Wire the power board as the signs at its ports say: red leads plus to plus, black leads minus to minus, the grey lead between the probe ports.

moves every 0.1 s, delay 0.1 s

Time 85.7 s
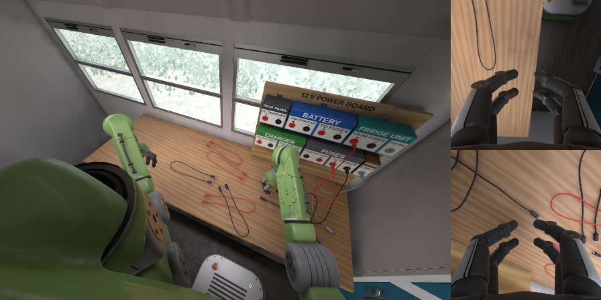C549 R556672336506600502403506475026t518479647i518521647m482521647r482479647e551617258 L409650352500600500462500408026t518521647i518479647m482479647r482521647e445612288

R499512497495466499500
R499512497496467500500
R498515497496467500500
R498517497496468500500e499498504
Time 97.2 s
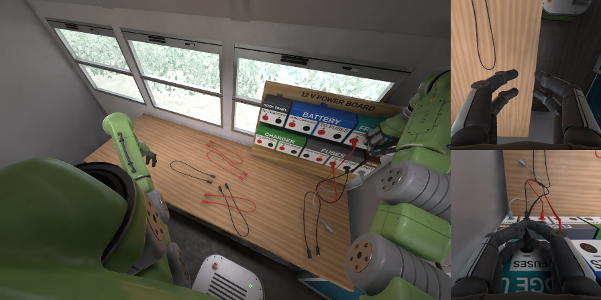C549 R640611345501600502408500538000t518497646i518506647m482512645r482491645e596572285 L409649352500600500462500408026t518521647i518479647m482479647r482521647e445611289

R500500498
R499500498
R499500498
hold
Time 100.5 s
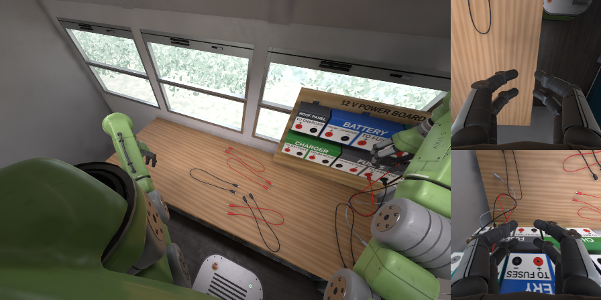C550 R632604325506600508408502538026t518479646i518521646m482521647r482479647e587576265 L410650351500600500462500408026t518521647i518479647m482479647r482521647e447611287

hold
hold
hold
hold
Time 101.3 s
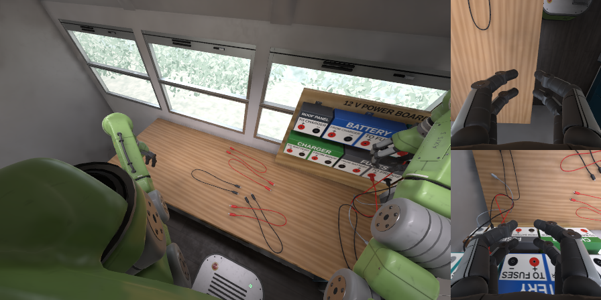C550 R631605325506600508408502538026t518479646i518521646m482521647r482479647e585576266 L409649351500600500462500408026t518521647i518479647m482479647r482521647e445611288

hold
hold
R497500491502500498500
R493501483505499496500
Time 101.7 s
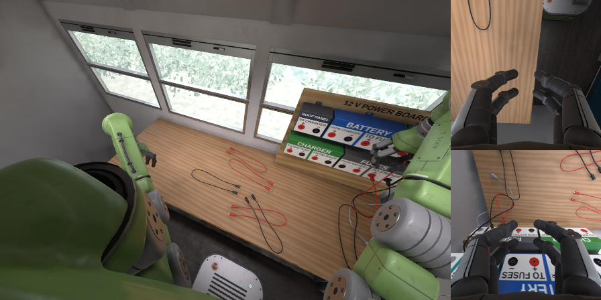C550 R631605324506599509408502538026t518479646i518521646m482521647r482479647e584577265 L409649351500600500462500408026t518521647i518479647m482479647r482521647e445611288

R491504476509497492500
R491507474512494488500
R493513472511489486500
R496522469504480487500
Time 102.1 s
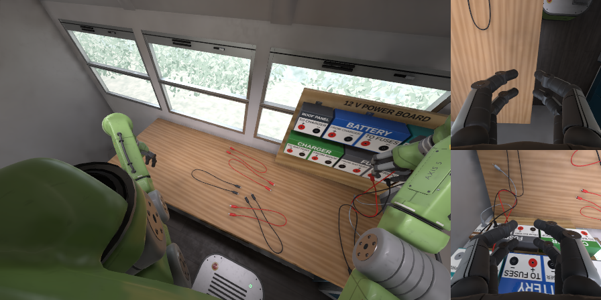C549 R628609314522594527405514528026t518479646i518521646m482521647r482479647e576595253 L409649352500600500462500408026t518521647i518479647m482479647r482521647e445611288

R501530469497472489500
R504533474491468491500
R506532478488468493500
R506530481488468494500
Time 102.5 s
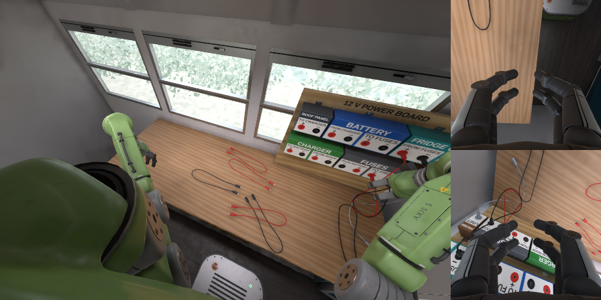C549 R630622303522594525405527481026t518479646i518521646m482521647r482479647e570605243 L409649352500600500462500408026t518521647i518479647m482479647r482521647e445611288

R506529482488467495500
R506527482489467495500
R505526483489467496500
R505526484489466497500
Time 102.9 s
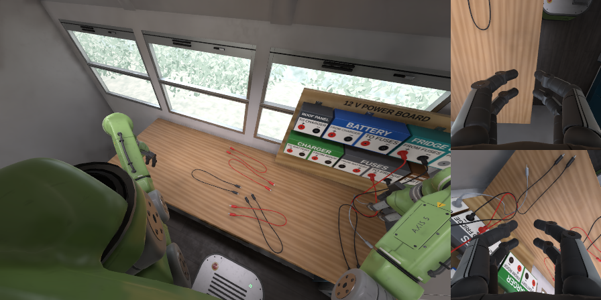C549 R632632297517596520424526441026t518479646i518521646m482521647r482479647e569607239 L409649352500600500462500408026t518521647i518479647m482479647r482521647e445611288

R505525485490466498500
R506525484491466498500
R506525484492466498500
R505525484493465499500
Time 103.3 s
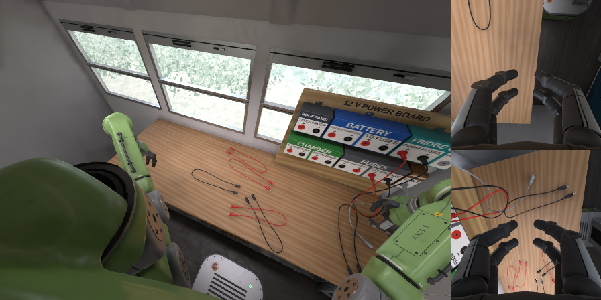C549 R634644290511599513468516407026t518479646i518521646m482521647r482479647e569608238 L409649352500600500462500408026t518521647i518479647m482479647r482521647e445611288

R505525484493465499500
R505525484494465499500
R506525484495465499500
R506526483496465498500
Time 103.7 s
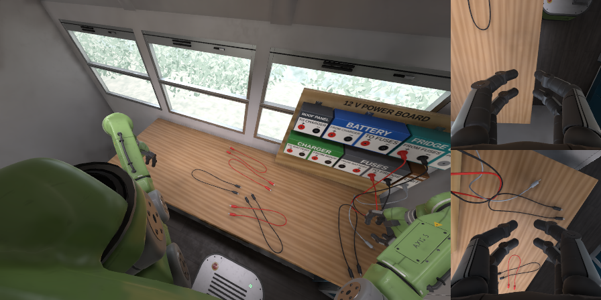C549 R636655284506599509518508402026t518479646i518521646m482521647r482479647e570608236 L409649352500600500462500408026t518521647i518479647m482479647r482521647e445611288

R506527482497465498500
R505529481497464499500
R505531480497464498500
R506533479498465497500
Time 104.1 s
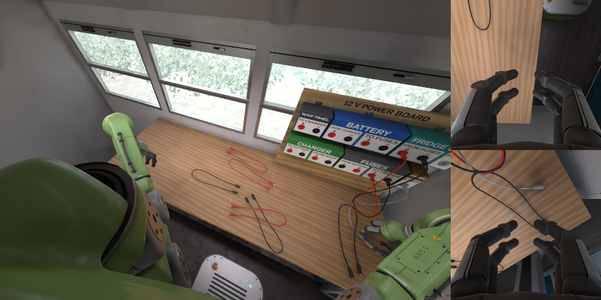C549 R638666277504600508559504419026t518479646i518521646m482521647r482479647e569611234 L409649352500600500462500408026t518521647i518479647m482479647r482521647e445611288

R506534478499466497500
R505535477499469498500
R504534477499474498500
R503530480500485498500
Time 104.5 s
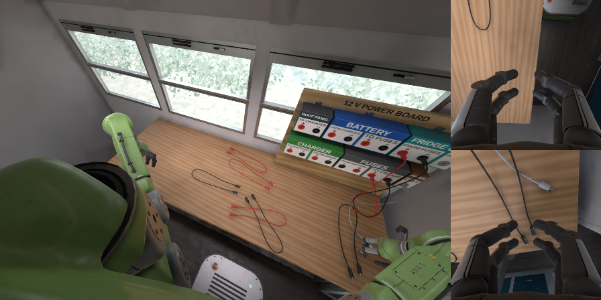C549 R640682267503600508590501455026t518479646i518521646m482521647r482479647e568614231 L409649352500600500462500408026t518521647i518479647m482479647r482521647e445611288

R502523484500494499500
R502515488
R502509493
R501505496
